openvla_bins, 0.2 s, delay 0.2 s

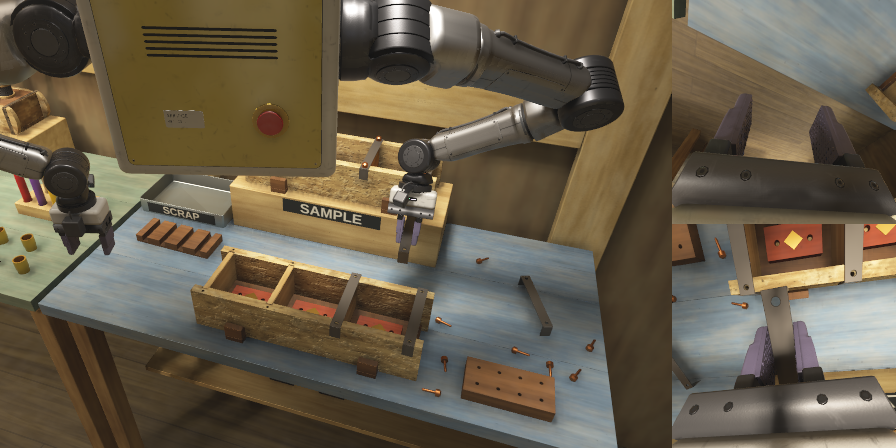R 152 28 1128, -12 97 21, -97 -16 18, 22. L -503 43 1086, -3 80 60, 100 2 2, 61. Base. Camera 888, 2 -80 -60

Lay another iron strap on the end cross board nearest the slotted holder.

88 133 126 129 129 130 0 128 128 128 128 128 128 165 128 128 128
